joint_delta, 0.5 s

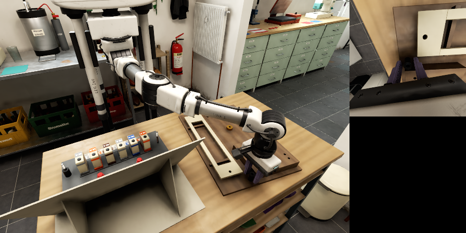R joints -7 92 -98 42 97 -86 131, 852 330 34, -1 0 -100, -99 -14 1, 32. Torso joints 654. Base. Camera 1137 -43 579, -76 26 -60, 33 94 -1

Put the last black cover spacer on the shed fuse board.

R500500500499500500500468 B500500500
